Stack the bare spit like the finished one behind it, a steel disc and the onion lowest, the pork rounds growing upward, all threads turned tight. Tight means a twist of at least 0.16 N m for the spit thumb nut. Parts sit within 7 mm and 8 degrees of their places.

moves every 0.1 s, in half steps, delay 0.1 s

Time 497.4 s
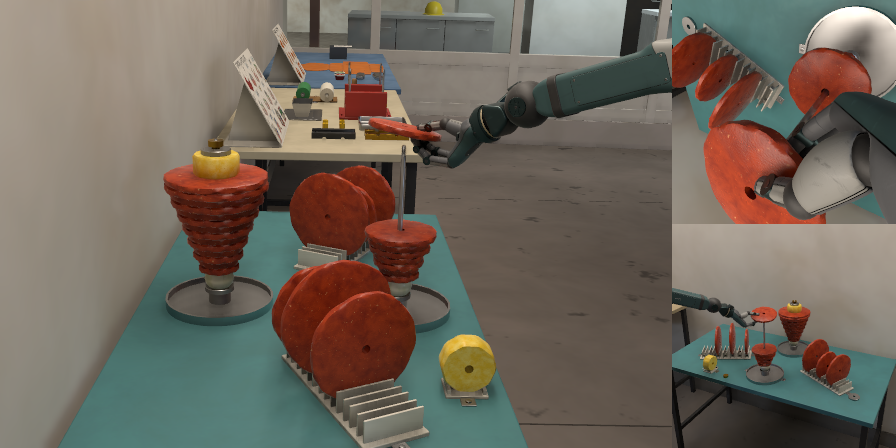C518 R543576614422488561499599517006t520537624i521560626m505557624e644531516

hold
R500500500502498496500
R501502502503496491500
R502506503503494486500
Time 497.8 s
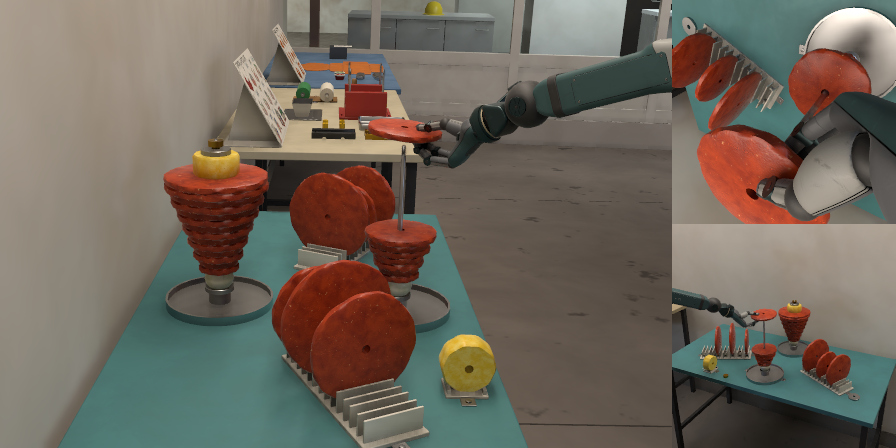C518 R543576614421489561500598518007t518537624i521559626m505558624e644531516

R502506503503492483500
R504508502503494486500
R503510501503496491500t500527487i498476489m500492496
hold
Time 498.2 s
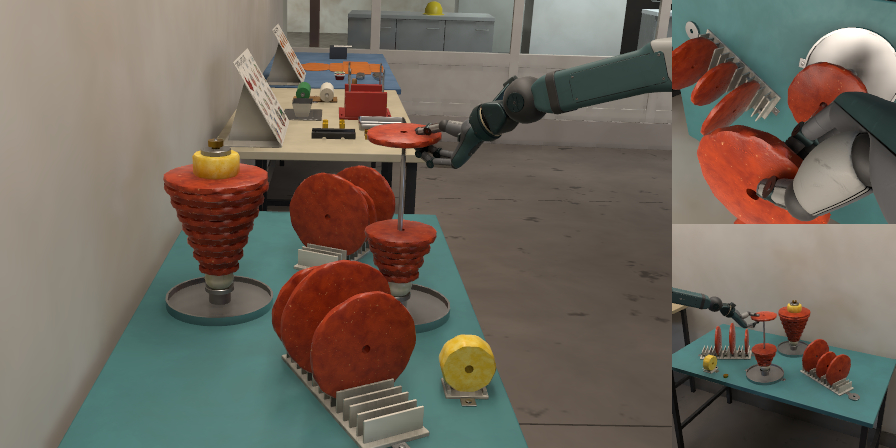C518 R543578615418497556510598520007t518537624i521559626m505558624e644532517

R500502500502498499500
hold
R500498500500500500500
hold
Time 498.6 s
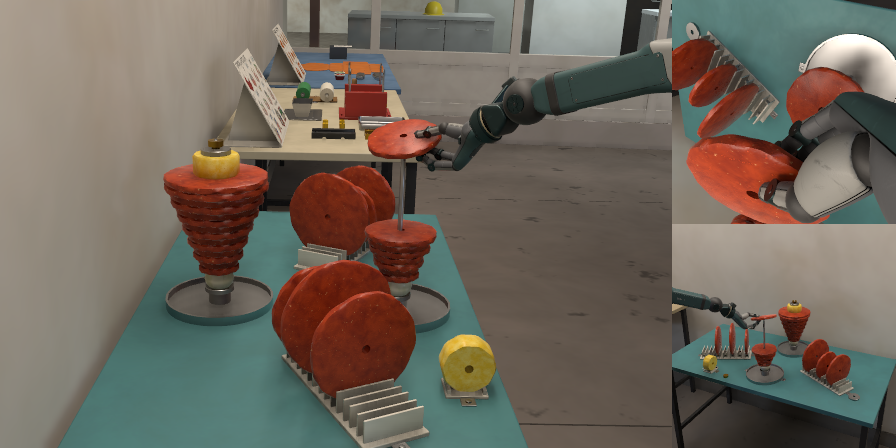C518 R543579615417498556511597521007t515536624i524557625m505559625e644532517

hold
R500500500
R500504500t504529487i495479490m500490496
R500508500
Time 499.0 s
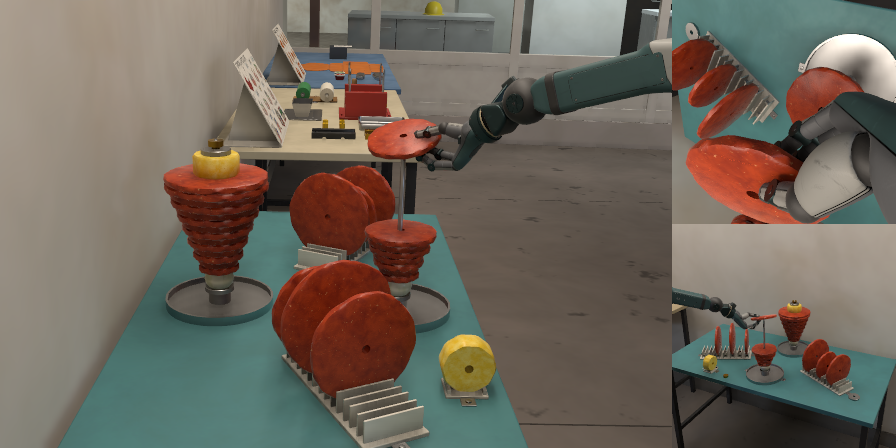C518 R543579615417498556511597520007t515536624i524557625m505559625e644532517

R502510499
R502510499
R500512500
R500512500t505530486
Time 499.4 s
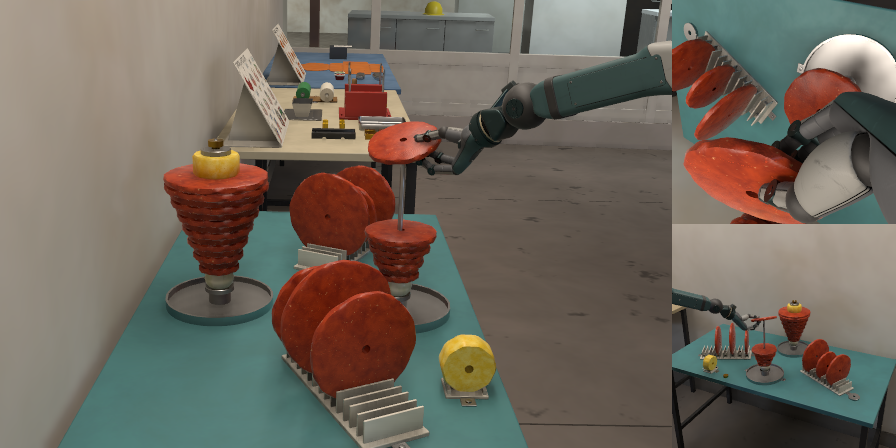C518 R543581615417498556511597521008t515535624i525556625m505559625e643533517

hold
hold
hold
R500516500
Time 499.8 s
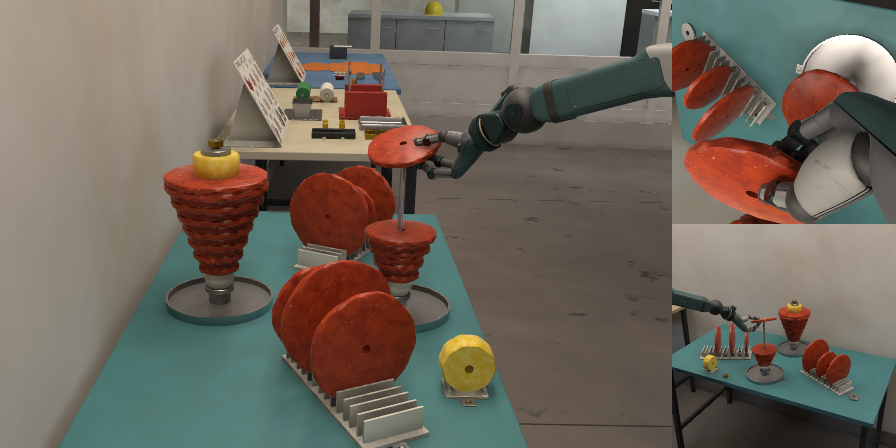C518 R543583615417498556511597520008t515535624i525556625m505559625e643533518

R500532500t506530486i494479489
R500550500499500498500
R500552500495500496500
R500560500494500494500
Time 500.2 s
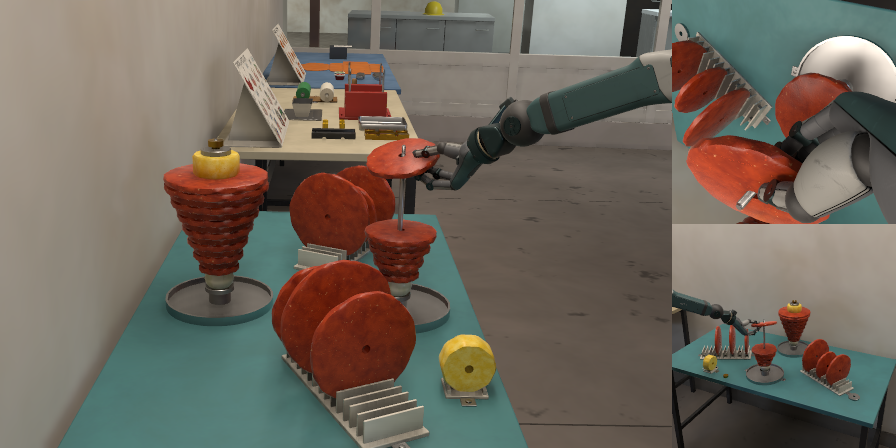C518 R543590615417499556512597520008t516535624i523556625m505558625e642534519

R500560500493500493500
R499562498493500493500
R499560498493500493500
R500552500496500493500
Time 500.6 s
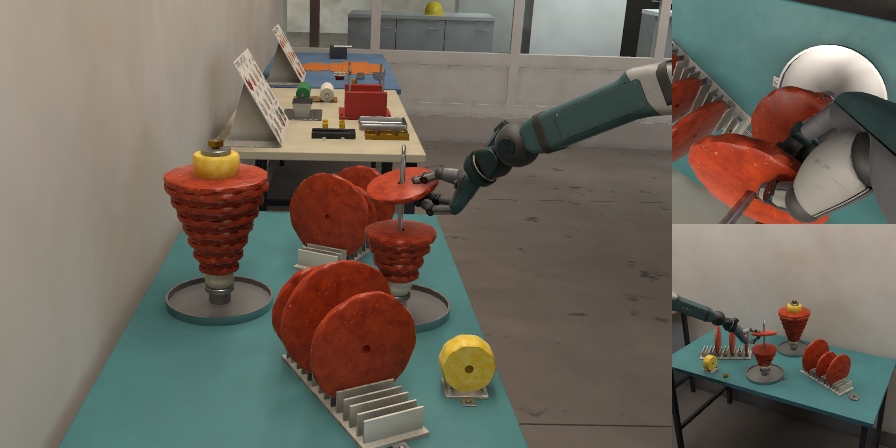C518 R543603615417506556517597515007t516535624i523556625m505558624e639537522

R500544500497500495500t504524491i497484493m500493497
R498524501498500497500t501508498i499494498m500498499
Rt500499500i500501500m500501500
R499498498t500497500i501503500m500504500
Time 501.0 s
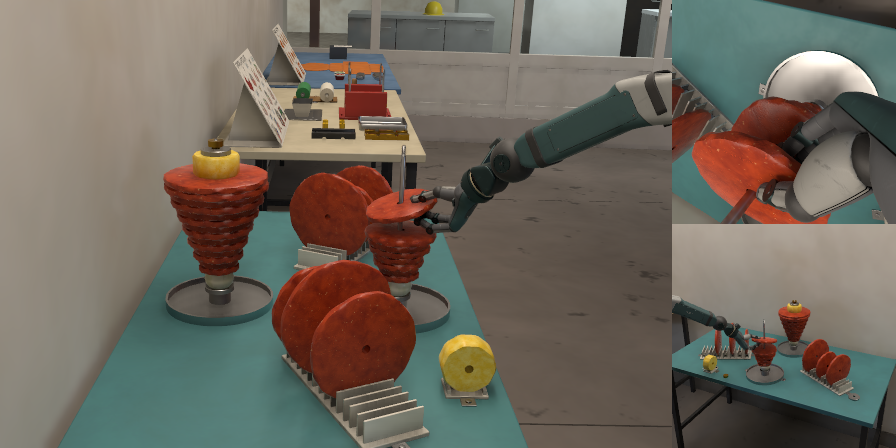C518 R543611615417510555520597512010t517534624i522558626m505558624e637540524

R499498498t500496499i501504499m500505500
hold
Rm500501500
hold
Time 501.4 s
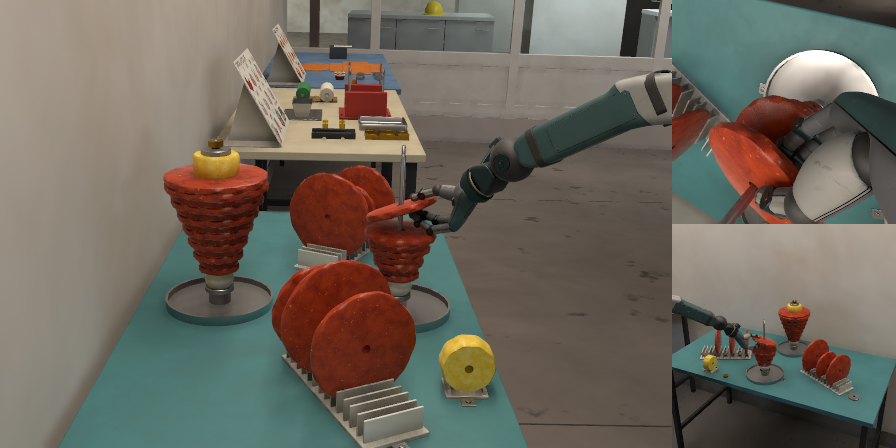C518 R543610615417510555520597512018t517530624i524563625m505563624e636540524

hold
hold
R513504491497500495500t499499500i499500500m500501500
R525508483492500491500t499499501i498500500m500502501
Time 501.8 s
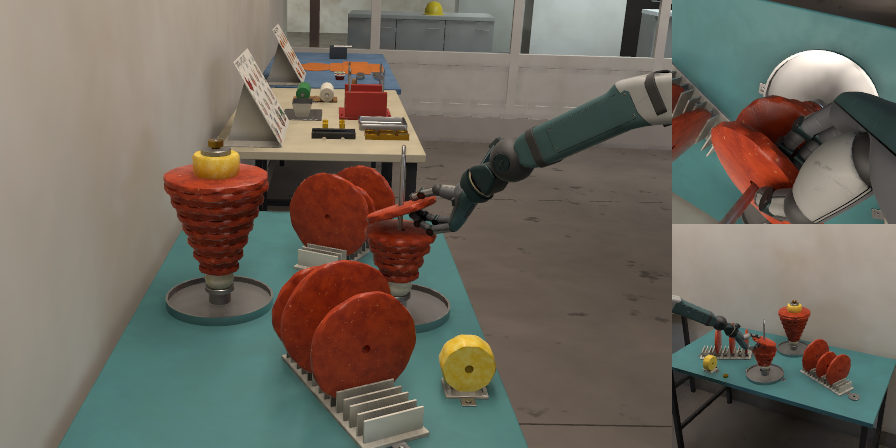C518 R544611614417511555521597512018t516530623i523564625m505562624e637540524

R532510479491502489500i498501500
R532514479489502491500i498500500
R530516480491502489500i498499500m499501500
R530518480489500488500t499499500i498500500m499502500
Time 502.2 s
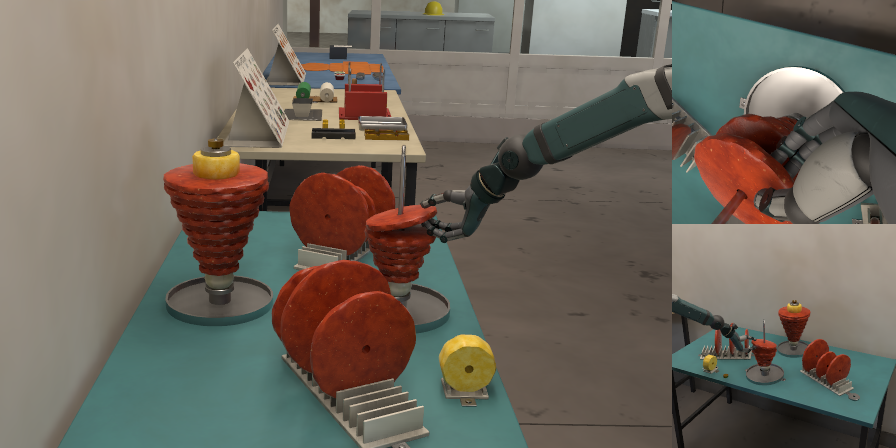C518 R549613610419520555527596505021t516529624i521566626m505564625e639537522

R532510479491500489500
R533494478493502493500t500497500i500501500m500503500
R529460478497498495500t500498500
R516432480504492495500i501501500m500501500
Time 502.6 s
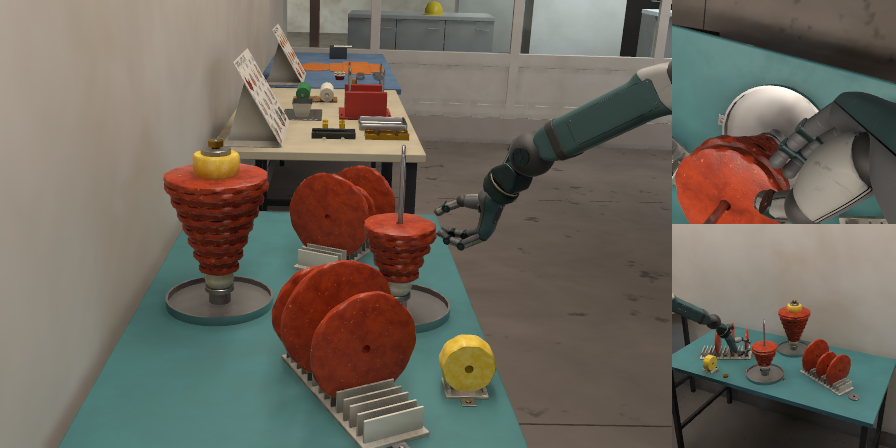C518 R556613605420528554533594500025t515527624i520567626m504567625e643533518

R490444478512476489500
R467476476521462484500
R453500476524456482500
R452502474527454482500
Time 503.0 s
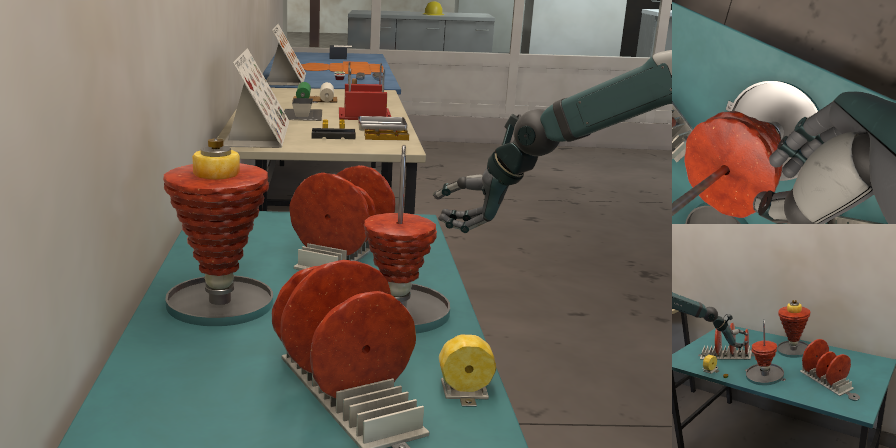C518 R553606601414530541539591516026t515527624i521567626m504567625e645531516

R452500474528454484500
R451500473528454484500
R451502473528456484500
R451502473527456482500t500499500i500501500
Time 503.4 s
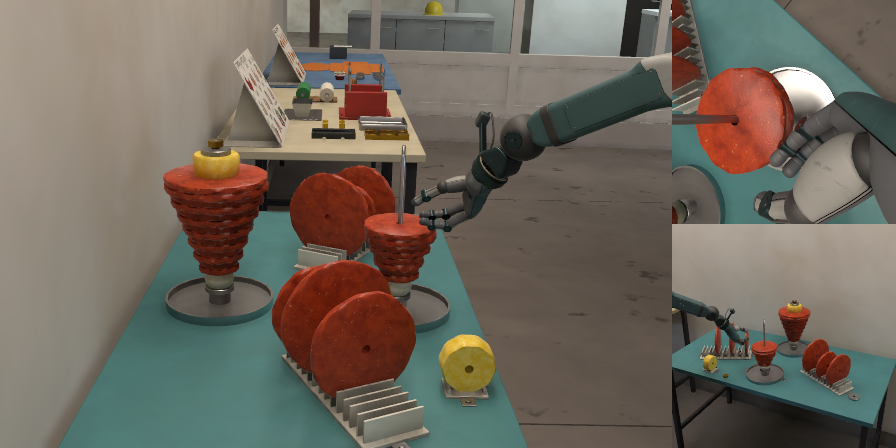C518 R542606595408535518540580546026t515527624i521567626m504567625e642533516

R448500472529454483500
R448500472529454483500
R450500471529456483500
R448500472529456483500
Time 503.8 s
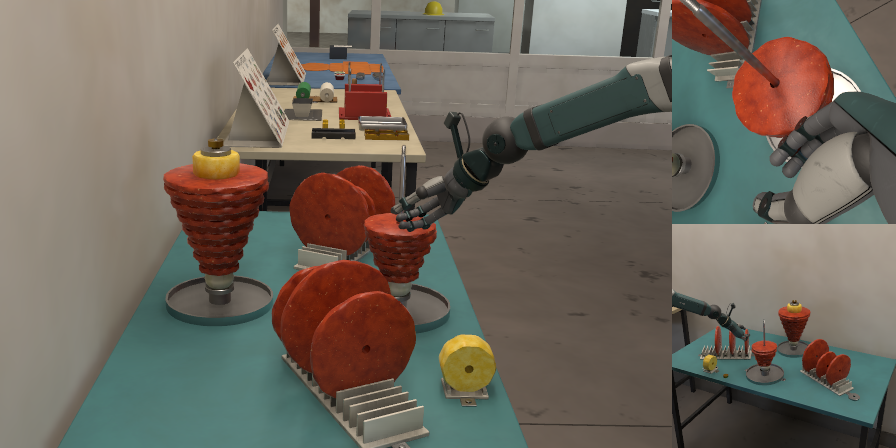C518 R532607589411545497530563572027t515526624i521568626m504567625e637535516

R448500472531456485500
R447500471531456485500
R448500469531456485500
R448500469532456486500m500501500
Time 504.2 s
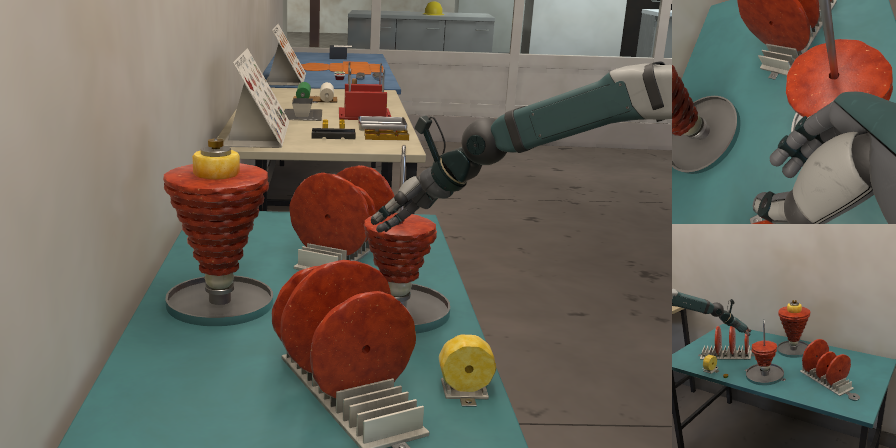C518 R522607583421558482511543590027t515526624i521568626m504567625e632539517

R447500471532458486500
R447498471532458486500
R446498469533456485500
R447500468533458485500
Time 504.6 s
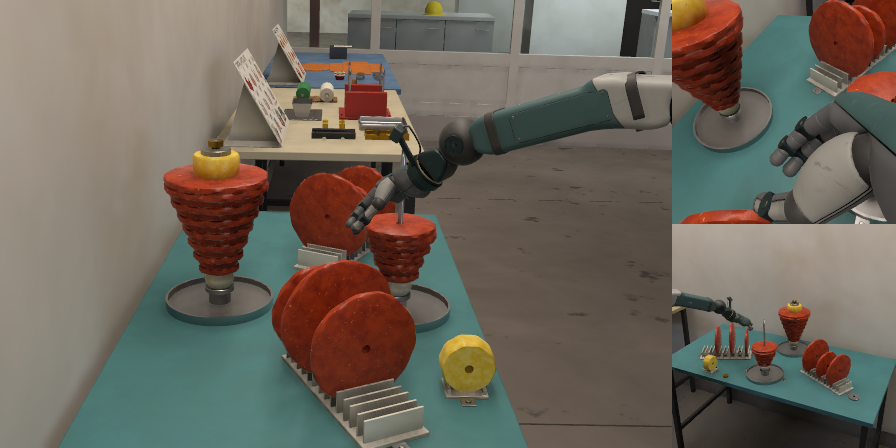C518 R511608576437573474482519597027t515526624i521568626m504568625e625545517

R447502468534458487500
R451504470531462489500
R466518477523472492500
R481532486514484496500
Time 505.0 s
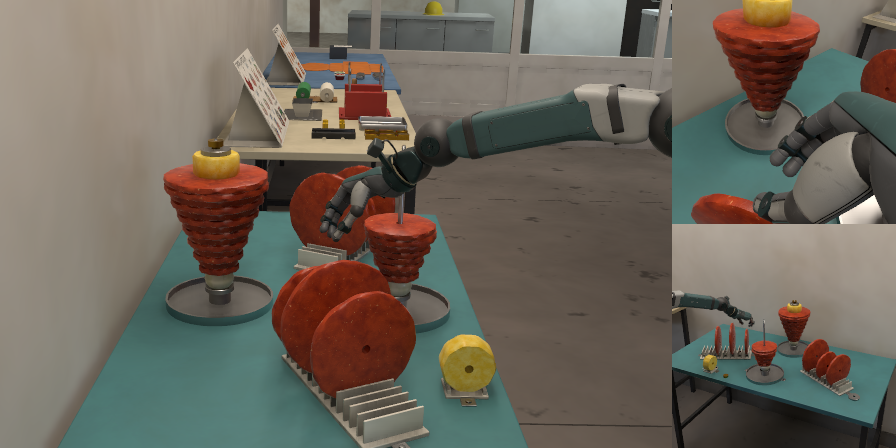C518 R502609570449583475460503592027t515526624i521568626m504568625e620549516

R494528494
hold
hold
R500498500
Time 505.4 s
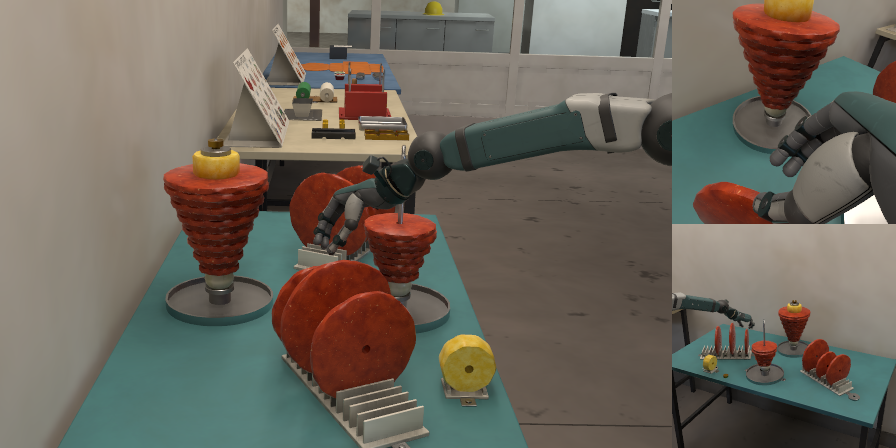C518 R501613569451584476456500590027t515526624i521568626m504568625e618552517

R500502500
R500524500
R500550500
R500574500
R500582500t500501500i500499500
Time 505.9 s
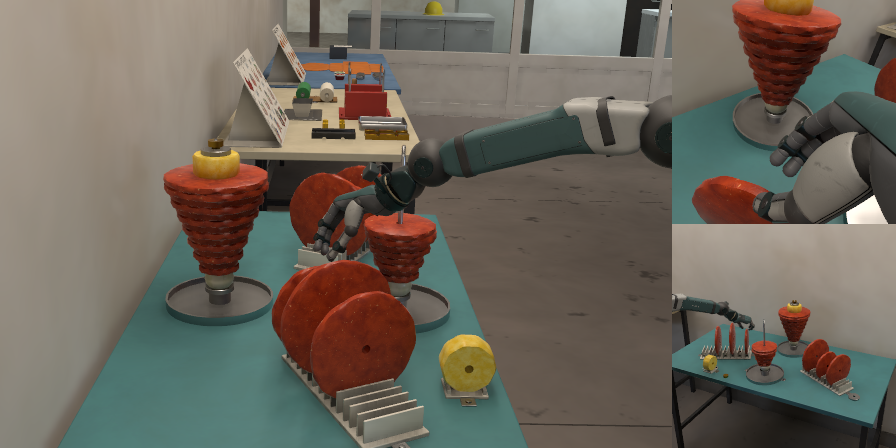C518 R501618569451584476456500590027t515526624i521568626m504568625e617553517

R501568502m500499500
R503552501
R503536501t500505499i500497499m500498499
R500528500t500501500i500499500m501500500
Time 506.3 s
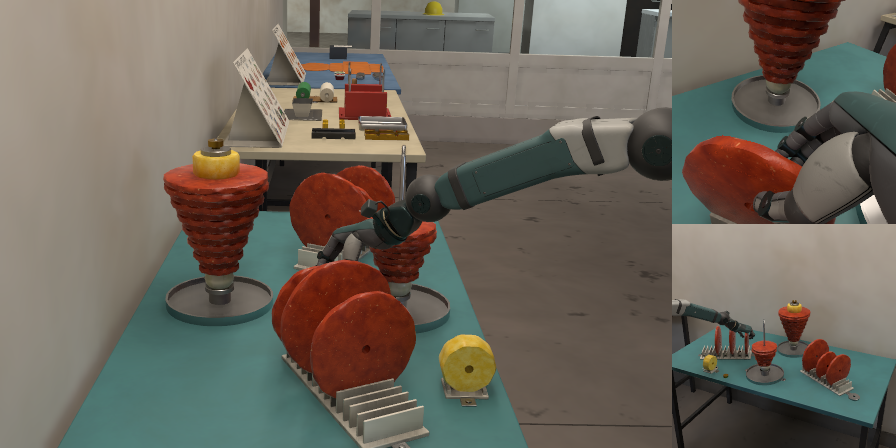C518 R501632569451584476456500590026t515527624i521567626m504568625e614558518

R500516500t500504499i500497499m500499499
Rt501506499i500496499m500498500
Rt500499500i501500500m500499500
Rt500502501i500497501m500497501
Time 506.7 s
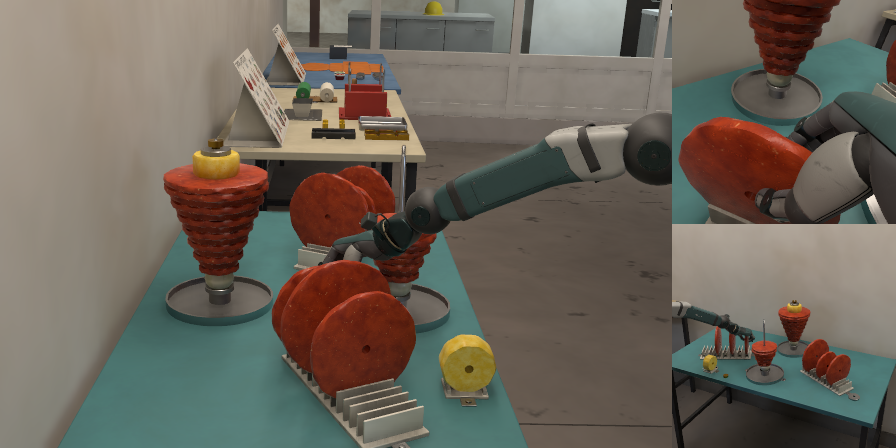C518 R501636569451584476456500590020t515530624i521564625m504566625e614559519

Ri500498501m500496501
Rt500503500i500496500
Rt500505500i500494500m500495500
Rt500505500m500494500
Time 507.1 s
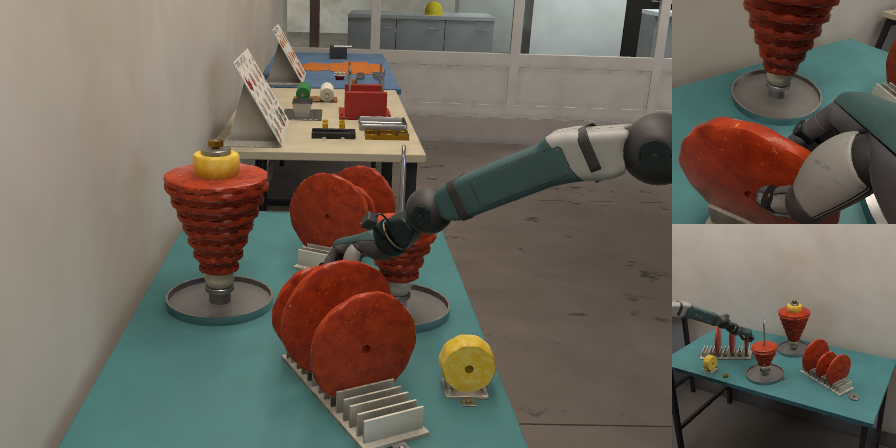C518 R501636569451584476456500590014t515532624i521561625m504562626e614559519

Rt500499500i500499500m500494500
Rt500501499i500498499m500499499
R500500500t501514496i500491497m500497498
Rt502527490i499484494m500494496
